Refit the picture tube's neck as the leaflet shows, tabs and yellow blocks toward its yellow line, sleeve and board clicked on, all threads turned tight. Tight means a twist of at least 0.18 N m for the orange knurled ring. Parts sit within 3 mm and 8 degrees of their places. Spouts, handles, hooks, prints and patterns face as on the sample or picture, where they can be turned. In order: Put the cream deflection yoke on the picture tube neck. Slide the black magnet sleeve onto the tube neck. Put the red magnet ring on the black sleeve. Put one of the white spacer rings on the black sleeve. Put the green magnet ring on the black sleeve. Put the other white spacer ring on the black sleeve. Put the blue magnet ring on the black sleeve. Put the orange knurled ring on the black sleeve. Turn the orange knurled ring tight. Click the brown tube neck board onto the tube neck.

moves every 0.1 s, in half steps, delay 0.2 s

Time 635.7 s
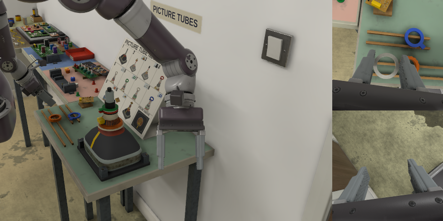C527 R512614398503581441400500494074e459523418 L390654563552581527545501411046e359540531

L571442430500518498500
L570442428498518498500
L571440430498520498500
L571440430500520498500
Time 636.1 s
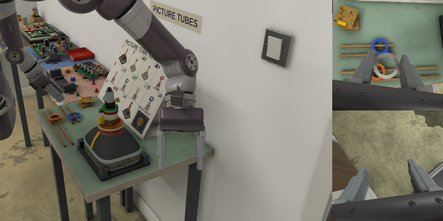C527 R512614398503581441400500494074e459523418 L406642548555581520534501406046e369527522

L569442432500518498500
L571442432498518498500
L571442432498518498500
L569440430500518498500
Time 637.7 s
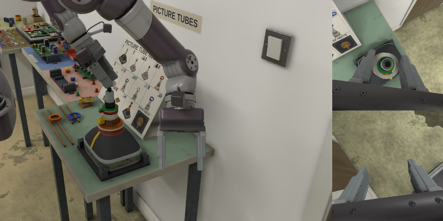C527 R512614398503581441400500494074e459523418 L463603494558581492487500401046e391499489

hold
hold
hold
L498500502
L497500503
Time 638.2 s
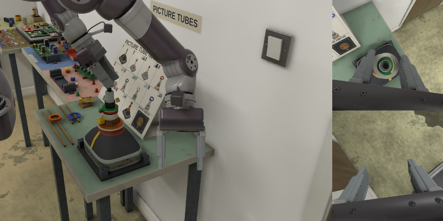C527 R512614398503581441400500494074e459523418 L463603493558581492487500401046e391499489

hold
hold
hold
L498512498501500504500
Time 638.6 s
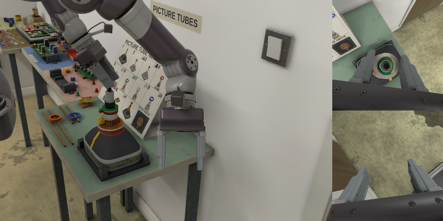C527 R512614398503581441400500494074e459523418 L463603494558581492487500401046e391499489

L498526498502500510500
L500538498503500514500
L500546498501500514500
L500542500501500512500
L500532500502500510500
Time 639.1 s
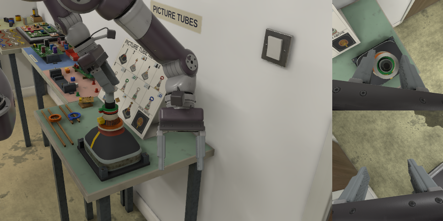C527 R512614398503581441400500494074e459523418 L463610493552585493487500401046e399503490

L498520500501500506500
L496510501
L492506502
L488506501500500498500
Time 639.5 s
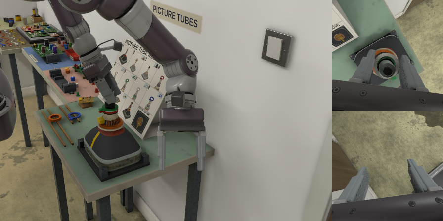C527 R512614398503581441400500494074e459523418 L464617493546589494487500401046e403506490

L492506500498500492500
L496508501499500486500
Re500504500 L496506501499500488500e484518501
hold
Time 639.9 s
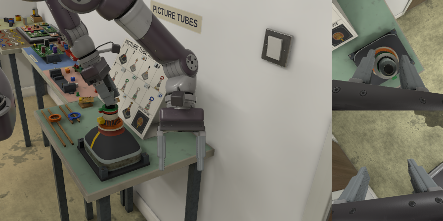C527 R512614398503581441400500494074e459523418 L463619493550586493487499401046e399510490

hold
hold
hold
hold
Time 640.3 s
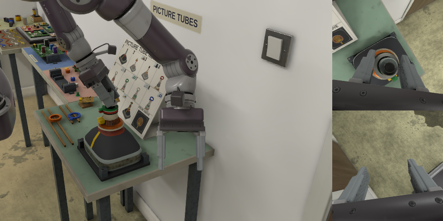C527 R512614398503581441400499494074e458523418 L463619493553584493487500401046e399510490

hold
L496496501
hold
hold
hold
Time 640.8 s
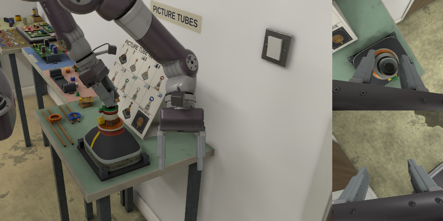C527 R512614398503581441400500494074e458523418 L463619493553584493487500401046e399510490

L496504501499500496500
L496508501498500492500
L496510501500500492500
L496510501500500492524
hold
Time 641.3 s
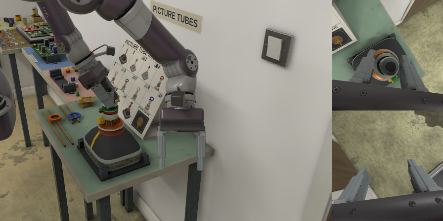C527 R512614398503581441400500494074e458523418 L463621494557582492487500401046e397513490

L498500500
hold
hold
hold
hold
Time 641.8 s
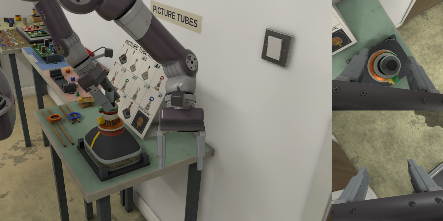C527 R512614398503581441400500494074e458523418 L463622494559581492487500401070e396514490

hold
L498500498
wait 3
L484486501500496502503
L466476505501494504500
L441478513500490508500
